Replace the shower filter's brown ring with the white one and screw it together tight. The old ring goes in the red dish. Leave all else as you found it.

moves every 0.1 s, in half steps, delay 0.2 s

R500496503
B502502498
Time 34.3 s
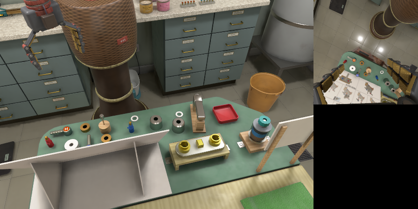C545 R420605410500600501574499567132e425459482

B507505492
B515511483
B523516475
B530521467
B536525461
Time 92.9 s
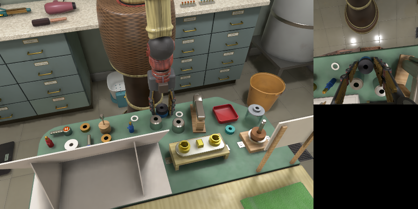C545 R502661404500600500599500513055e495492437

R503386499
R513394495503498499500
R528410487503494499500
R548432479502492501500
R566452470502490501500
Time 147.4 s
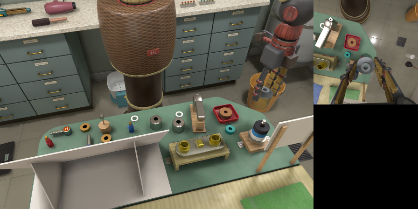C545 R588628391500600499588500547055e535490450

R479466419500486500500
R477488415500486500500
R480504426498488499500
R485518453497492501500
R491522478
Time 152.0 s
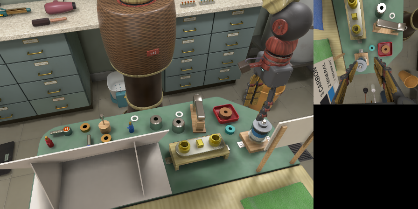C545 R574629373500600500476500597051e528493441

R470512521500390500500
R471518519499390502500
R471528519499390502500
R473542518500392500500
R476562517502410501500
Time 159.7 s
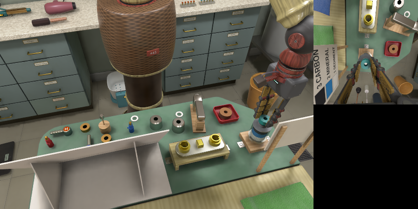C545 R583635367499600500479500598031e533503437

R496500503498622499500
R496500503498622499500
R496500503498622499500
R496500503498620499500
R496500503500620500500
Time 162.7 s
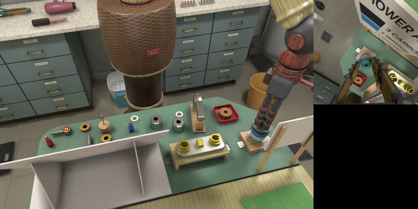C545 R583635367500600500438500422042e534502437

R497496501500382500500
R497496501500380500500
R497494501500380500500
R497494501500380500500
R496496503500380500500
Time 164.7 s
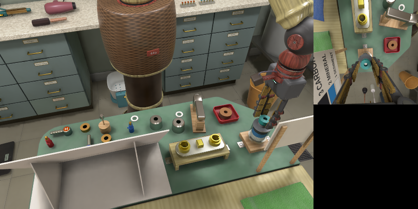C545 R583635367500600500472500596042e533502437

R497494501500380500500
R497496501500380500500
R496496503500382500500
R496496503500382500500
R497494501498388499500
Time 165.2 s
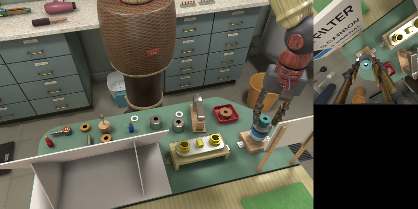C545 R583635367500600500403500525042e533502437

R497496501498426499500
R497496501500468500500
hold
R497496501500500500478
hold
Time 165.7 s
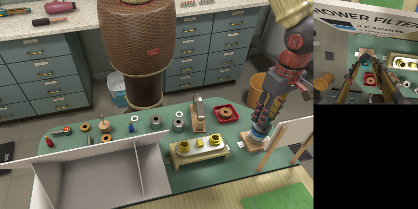C545 R583635367500600500407500462042e533502437

R496496503
hold
hold
hold
hold
hold
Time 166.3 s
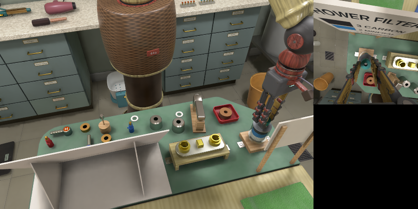C545 R583635367500600500407500462032e533502437

hold
hold
R497496501500508500500
R497496501500546500500
R497496501500590500500
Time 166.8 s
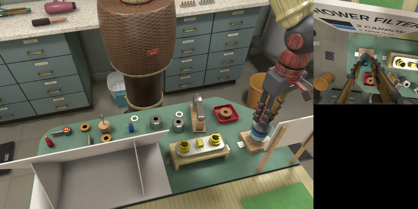C545 R583635367500600500407500462031e533502437

R497496501500614500500
R497496501500618500500
R497496501498620499500
R497496501498620499500
R497496501501620498500
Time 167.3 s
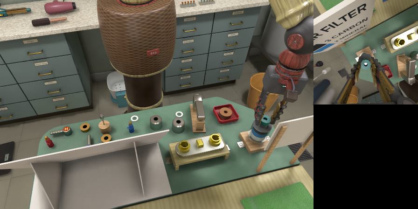C545 R583635367500600500405500532031e533502437

R497496501501620498500
R497496501499620497500
R496496503498620499500
R496496503498620499500
R496496503498620499500
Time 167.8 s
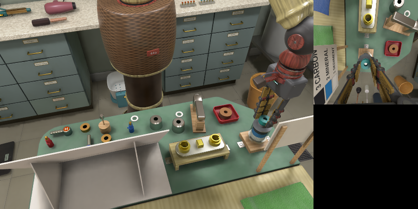C545 R583635367500600500479500598031e533502437

R496496503498620499500
R496496503498618499500
R496496503498618499500
R496496503500620500500
R496496503500620500500
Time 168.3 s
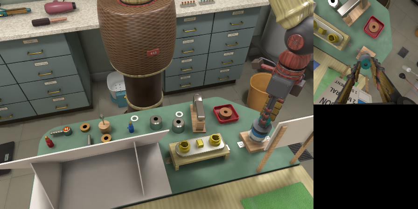C545 R583635367500600500574500568031e533502437

R496496503500620500500
R496496503500620500500
R496496503498620499500
R498496504498620499500
R498496504501620498500
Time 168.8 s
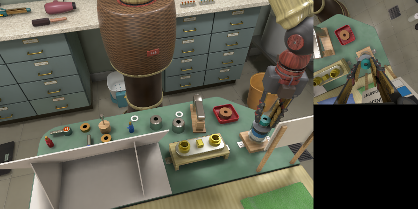C545 R583635367500600500596500471031e533503437

R498496504501620498500
R496496503499620497500
R498496504498620499500
R499496502500620500500
R499496502500618500500
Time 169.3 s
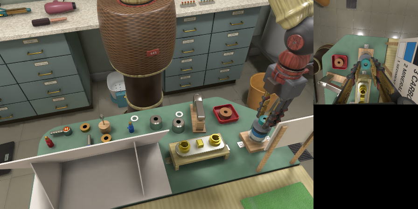C545 R583635367500600500523500403031e533502437

R497496501498612499500
R497496501498574499500
hold
hold
hold
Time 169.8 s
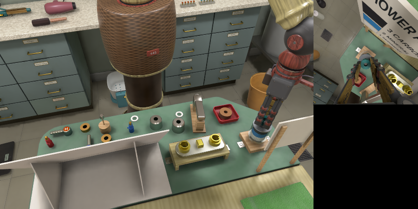C545 R583636367500600500436500423031e533503437

hold
hold
hold
hold
R497494501498500499511
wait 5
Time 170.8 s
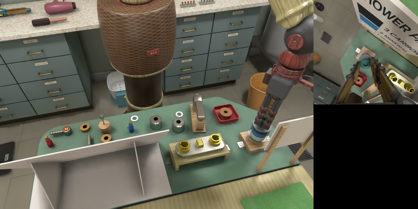C545 R583635367500600500435500424037e533502437

R496498503500476500500
R496498503500432500500
R496498503500396500500
R497496501500382500500
R497496501502380501500
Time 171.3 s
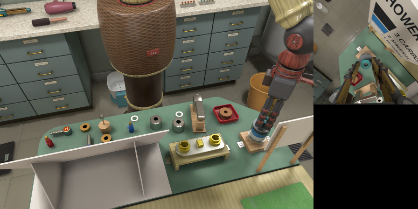C545 R583635367500600500460500409042e533502437

R497496501500380500500
R497496501500382500500
R495496502500382500500
R496496503499380502500
R496496503500380500500
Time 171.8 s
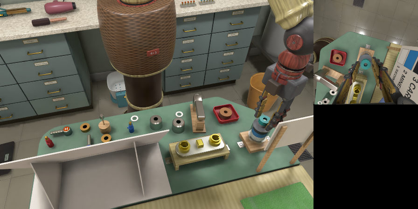C545 R583635367500600500558500418042e533503437

R497496501500380500500
R496496500500380500500
R497496501500380500500
R497496501500380500500
R497496501500382500500
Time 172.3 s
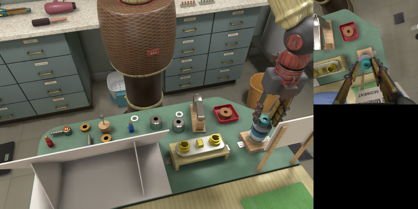C545 R582636367500600500600500509042e533503437

R496496503500382500500
R496496503500380500500
R497496501500380500500
R497496501498380499500
R497496501498380499500
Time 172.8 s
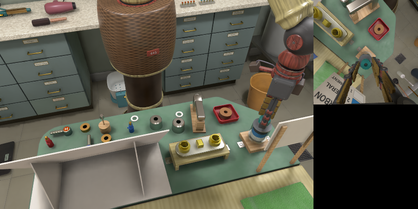C545 R582635367500600501543500590042e533503437

R496496503499380502500
R496496503499380502500
R499496502500380500500
R497496501500382500500
R497496501500382500500
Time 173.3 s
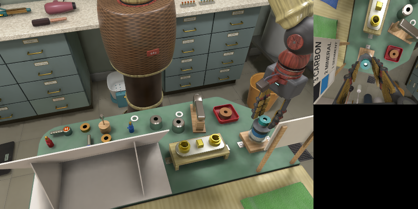C545 R583635367500600500444500583042e533503437

R496496503500380500500
R496496503500380500500
R497496501500380500500
R497496501500406500500
R497496501500450500500
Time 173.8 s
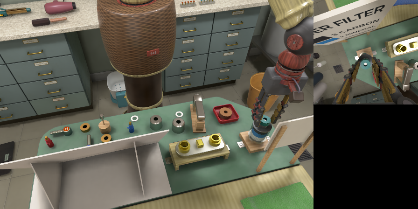C545 R582635367500600500400500494042e533503437

hold
hold
R496496503498500499478
Re508508488
hold
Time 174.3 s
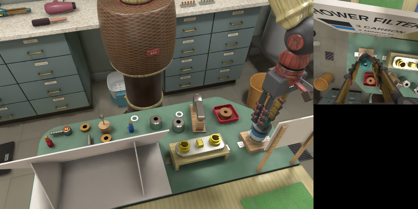C545 R583635367500600500407500463042e533503437

hold
hold
hold
hold
hold
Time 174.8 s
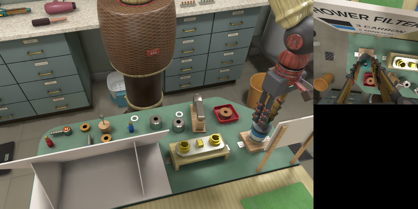C545 R583635367500600500407500462032e533502437

hold
hold
hold
hold
R497496501500526500500
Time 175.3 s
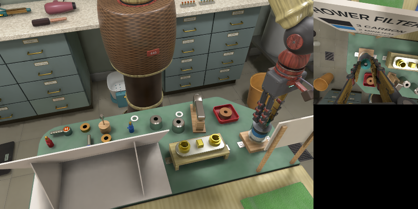C545 R583635367500600500407500462031e533502437

R497496501501570498500
R497496501501604498500
R497496501501616498500
R497496501501620498500
R497496501501620498500
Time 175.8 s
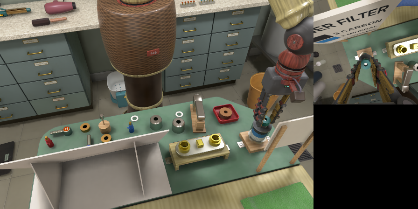C545 R583636367500600500401500512031e533502437

R496496500501620498500
R496496500498620499500
R496496500498620499500
R496496503498620499500
R496496503498620499500
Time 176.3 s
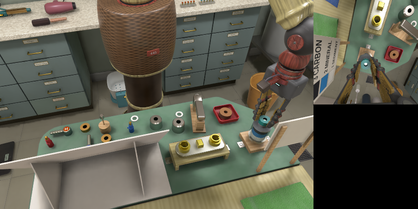C545 R583636367499600500460500592031e533502437

R496496503498618499500
R496496503498618499500
R495496502498620499500
R496496500498620499500
R496496500498620499500
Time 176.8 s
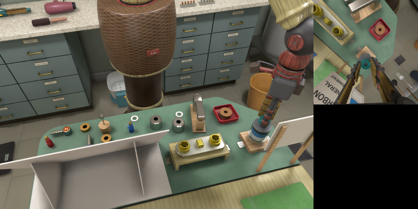C545 R583636367500600500558500581031e533503437

R497496501498620499500
R497496501498620499500
R497496501500620500500
R497496501500620500500
R497496501498620499500
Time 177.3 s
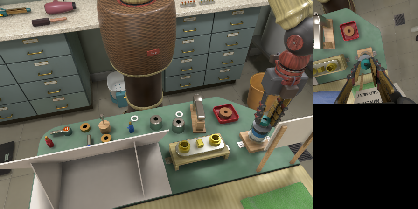C545 R583636367500600500600500491031e533503437

R497496501498618499500
R497496501498618499500
R496496500498620499500
R496496500499620497500
R496496500498620499500
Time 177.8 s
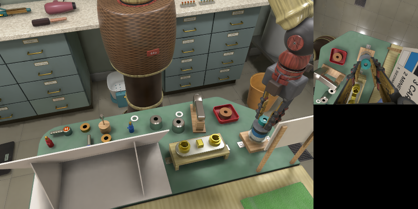C545 R583636367500600500543500410031e534503437

R497496501498620499500
R497496501500620500500
R497496501500594500500
R497496501498550499500
R497496501498516499500
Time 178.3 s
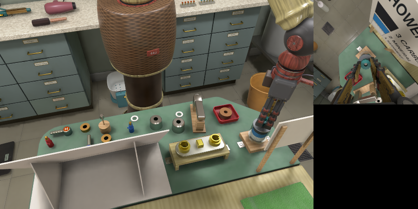C545 R583636367500600500445500417031e533503437

hold
hold
R496496500500500500511
hold
hold
hold
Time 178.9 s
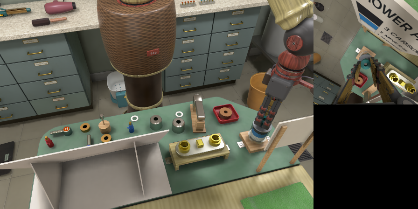C545 R583636367500600500434500425031e533503437

R496496503
hold
R498496504500492500500
R498496504500454500500
R497496501500410500500
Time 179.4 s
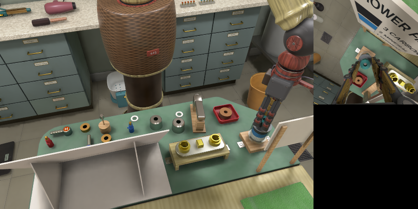C545 R582636367500600500434500425042e533503437

R497496501500386500500
R497496501500380500500
R496496503500380500500
R496496503500380500500
R496496503500380500500
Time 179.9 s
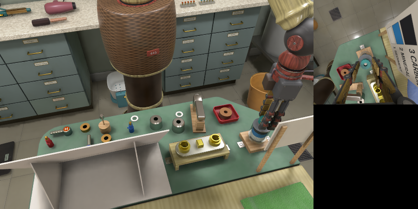C545 R583636367500600500499500400042e533503437

R497496501500380500500
R497496501500382500500
R497496501500382500500
R497496501500380500500
R496496503500380500500
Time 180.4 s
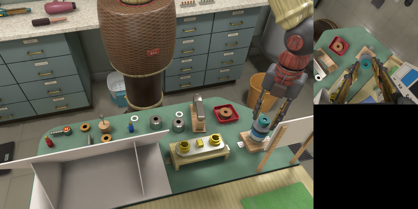C545 R583636367500600500586500449042e533503437

R496496503500380500500
R496496503500380500500
R497496501500380500500
R497496501500382500500
R497496501500382500500
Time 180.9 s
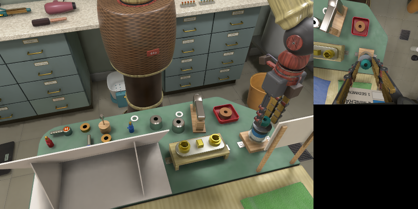C545 R583636367500600500588500548042e533503437

R497496501500380500500
R497496501500380500500
R497496501500380500500
R496496503498380499500
R496496503498380499500
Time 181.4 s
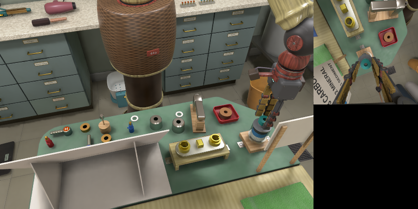C545 R583636367500600501503499600042e533503437

R496496503500380500500
R497496501499380502500
R497498501499382502500
R497496501500382500500
R497496501500380500500
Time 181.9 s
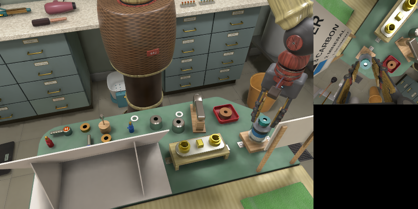C545 R583636367500600500415500553042e533503437

R497496501500388500500
R496496503500426500500
hold
hold
R496496503500500500478
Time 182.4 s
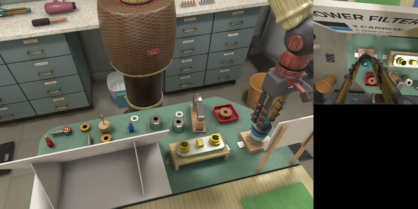C545 R583636367500600500406500465042e534503437

hold
hold
R497496501
hold
hold
hold
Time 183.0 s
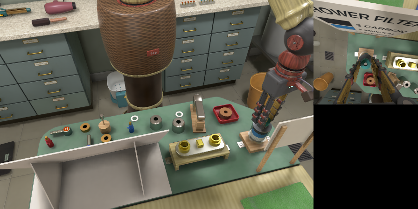C545 R583636367499600500407500462034e533503437

hold
hold
hold
R496496500498508499500
R496496500498546499500
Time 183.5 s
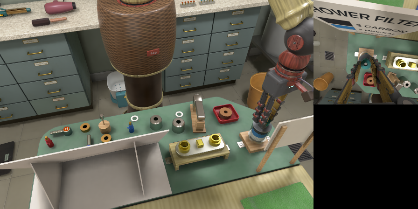C545 R583636367500600500407500462031e533503437

R496496500501590498500
R496496500501614498500
R496496500500620500500
R496496500498620499500
R496496500498622499500
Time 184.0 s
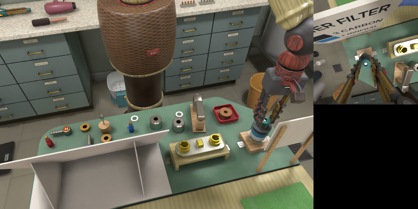C545 R583636367500600500401500511031e533503437

R496496500498622499500
R496496500498622499500
R495496502498620499500
R495496502498620499500
R495496502498622499500
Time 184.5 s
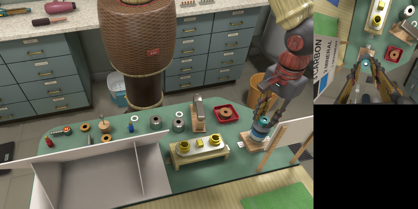C545 R583636367500600500450499587031e533503437

R495496502498622499500
R495496502498622499500
R495496502498618499500
R495496502500610500500
R496496503500600500500
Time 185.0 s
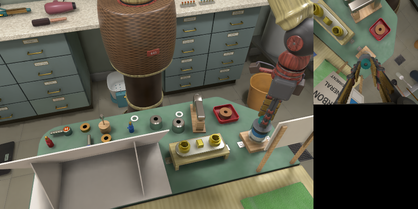C545 R583636367500600500558500582031e533503437

R496496503500596500500
R496496503500594500500
R496496503500594500500
R496496503500592500500
R496496503500592500500
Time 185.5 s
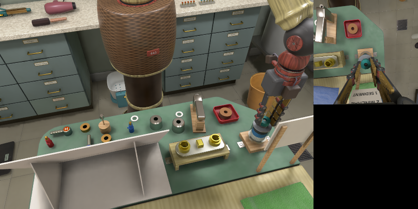C545 R583636367500600500600500507031e533503437

R497496501500594500500
R496496500500596500500
R495498497498592499500
R497496501498560499500
hold
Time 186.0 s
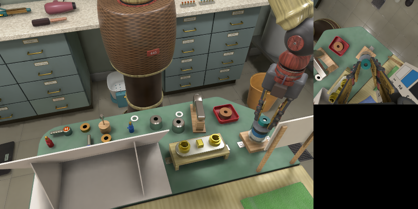C545 R583636367499600500581501441032e533503437

hold
hold
R496496500500504500513
Re507506490
hold
hold
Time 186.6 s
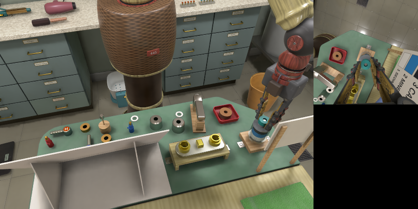C545 R583636367500600500556500417031e533503437

hold
hold
hold
hold
R496488503500500500526
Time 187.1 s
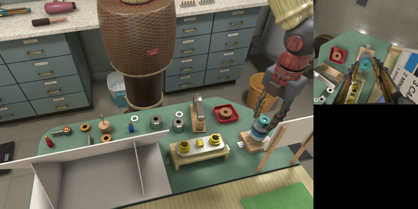C545 R582636367500600500555500417044e534503437

R496472503
R494450504
R491434509
R481430524
R469438541
